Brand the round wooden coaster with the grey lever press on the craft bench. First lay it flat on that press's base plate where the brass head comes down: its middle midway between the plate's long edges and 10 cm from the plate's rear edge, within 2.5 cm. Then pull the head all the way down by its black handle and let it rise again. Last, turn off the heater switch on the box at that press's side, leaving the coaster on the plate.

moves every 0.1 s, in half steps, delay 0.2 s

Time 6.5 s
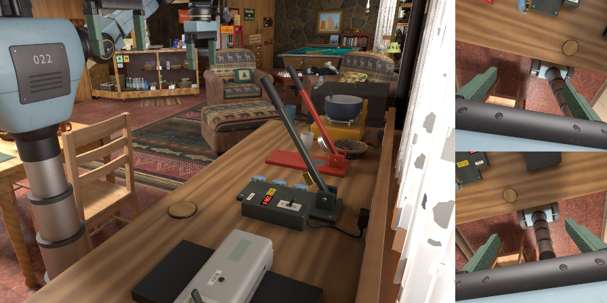C522 R443511424500600500453500411110e397470368 L480528499500600499453500412110e441470564

hold
L500516506499502496500
L501542516496506493500
L505566526492512490500
L504584530488514485500
L501582523488514485500
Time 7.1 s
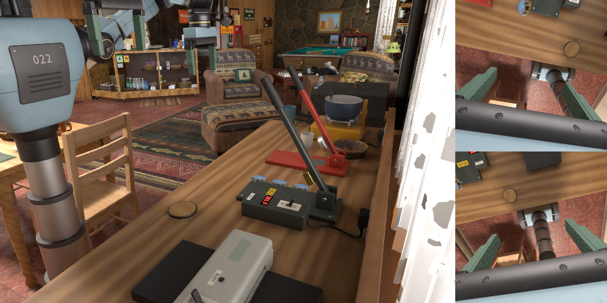C522 R443511424500600500454500411110e397470368 L481539503506600495448499415110e441477569

L497566510492512488500
L497552503495510491500
L496548501495510491500e498620520
L492558496492510490500e495674510
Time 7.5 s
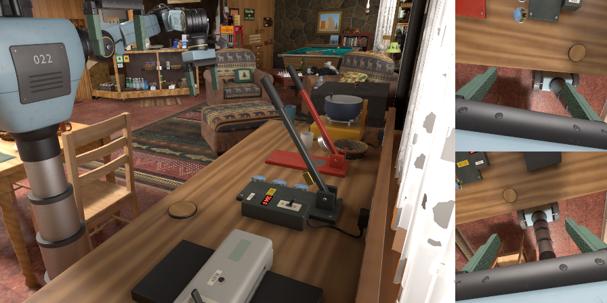C522 R443511424500600500454500411110e397470368 L481553506514598488440499420110e439498579

L488582489487514487500e474684498
L481598477487516486500e454654495
L473598465488516485500
L468590450488516483500
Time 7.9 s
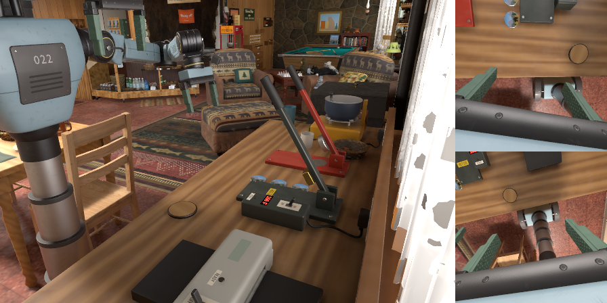C522 R443511424499600500454500411110e397470368 L479568503521595478433498426110e434534580

L467584440487516486500
L466576431487516487500
L464570426488514489500e480572467
L462564420490512489500e478582455
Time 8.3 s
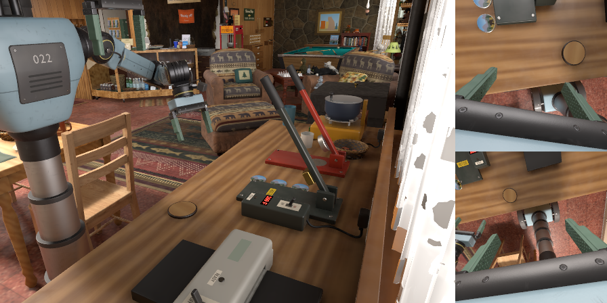C522 R443511424499600500454500411110e397470368 L471587491527590467424499435110e427548577

L458558415490512491500e477582446
L460552414491512492500e476578443
L461548416491510492500
L463540424492510494500
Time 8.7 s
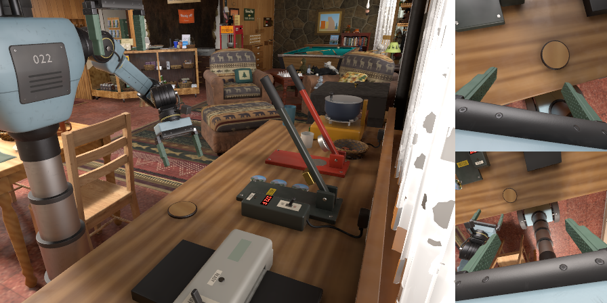C522 R443511424499600500453500411110e397470368 L462602470530585456418500443110e422566565

L471528440494508496500
L482520460497504497500
L492510482
hold
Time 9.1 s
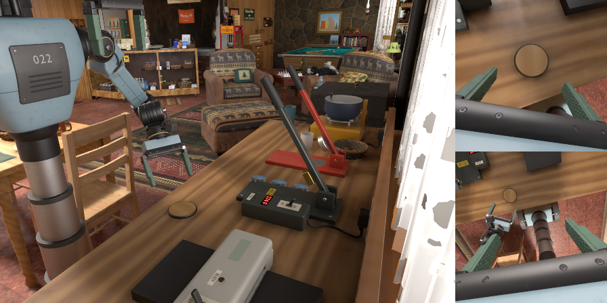C522 R443511424500600500454500411110e397470368 L456607459531582452416500446110e417576555

hold
hold
hold
L509510490495500498500
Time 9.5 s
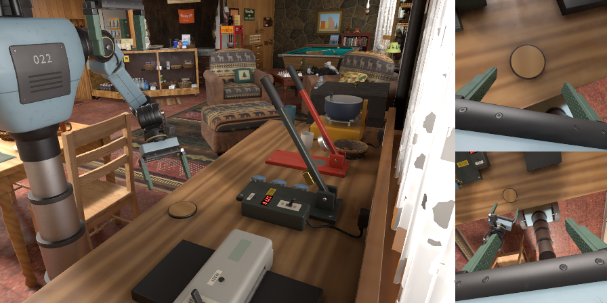C522 R443511424500600500454500411110e397470368 L456607459531582452416500446110e417577555

L519522481489500493500
L526532472484500491500
L531536466483500489500
L528540465486500490500
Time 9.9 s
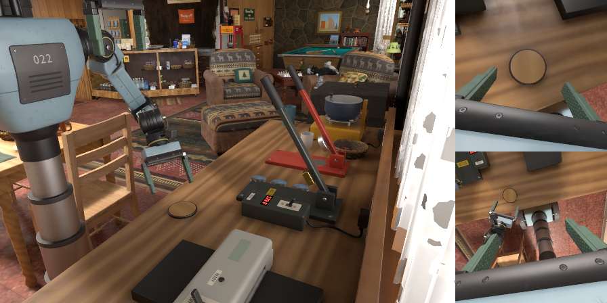C522 R443511424499600500453500411110e397470368 L460612455534577446416500446110e415578554

L523538469490500495500
L517532477495502498500
L511522483
L506512492
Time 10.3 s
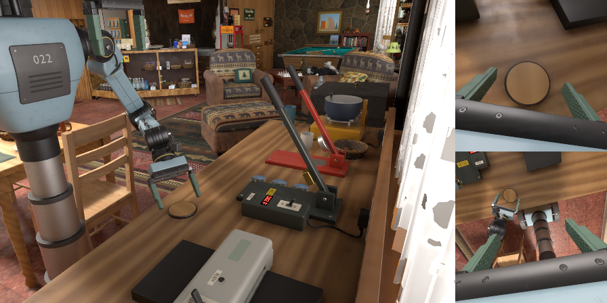C522 R443511424500600500454500411110e397470368 L465620448538571440415500447110e414581549

hold
hold
hold
L500502500
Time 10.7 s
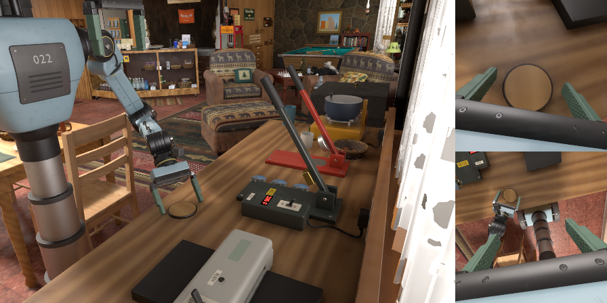C522 R443511424500600500454500411110e397470368 L466621447538571440415500447110e415581548

L503506501
L503510501
L502510499
L500510500
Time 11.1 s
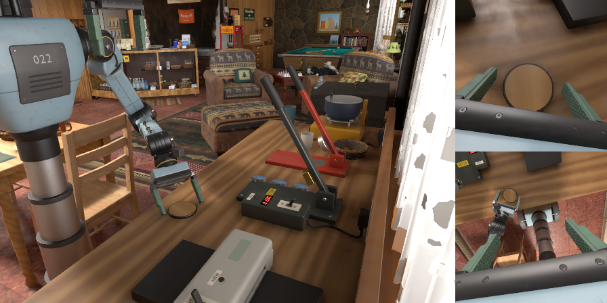C522 R443511424500600500454500411110e397470368 L466622447538571440415500447110e415581548

L500510500
L500512500
L500500500
hold
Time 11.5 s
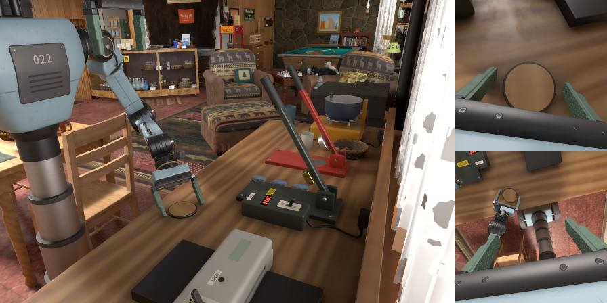C522 R443511424500600500454500411110e397470368 L467624447538570440415500447110e414581548

hold
hold
hold
hold
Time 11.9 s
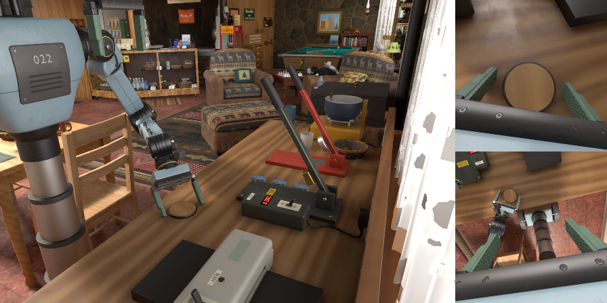C522 R443511424499600500454500411110e397470368 L466623447538571440415500447110e414582548

L500500500500498500462
hold
hold
hold
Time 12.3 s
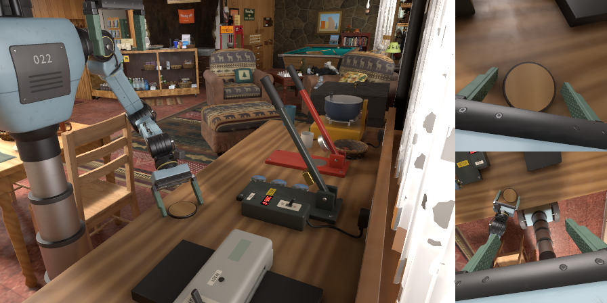C522 R443511424499600500454500411110e397470368 L466623447538571441416500446092e414582548

hold
hold
hold
L501474502
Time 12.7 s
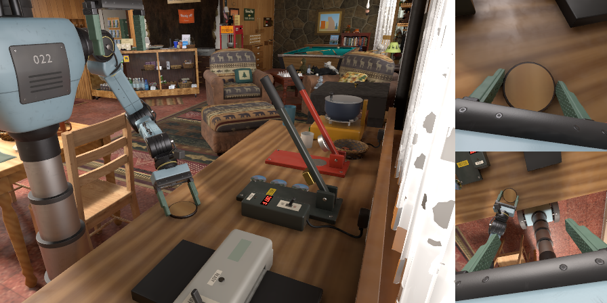C522 R443511424499600500454500411110e397470368 L467623447538571441416500446086e414582548

L505448502500498500500
L520430510500494500500
L539424520499488498500
L562438534500482500500
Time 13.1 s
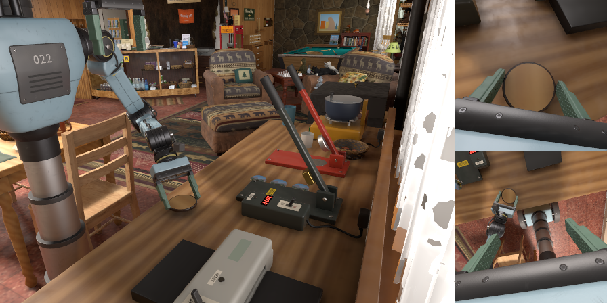C522 R443511424500600500454500411110e397470368 L468614448539571441417500444086e416581549

L579458545500476500500
L589476550500472500500
L592490551500470500500
L594494552500470500500
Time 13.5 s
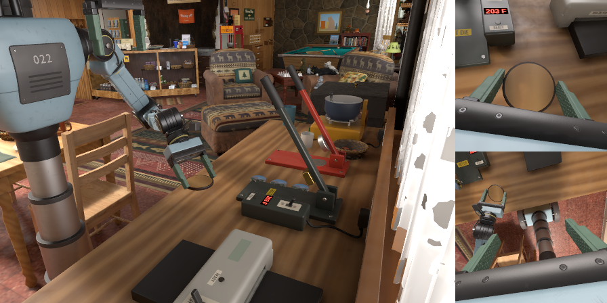C522 R443511424500600500454500411110e397470368 L487603459550571450429500429086e422578550

L592496553500472500500
L588496552501472497500
L580496549501474497500
L564496537500480500500
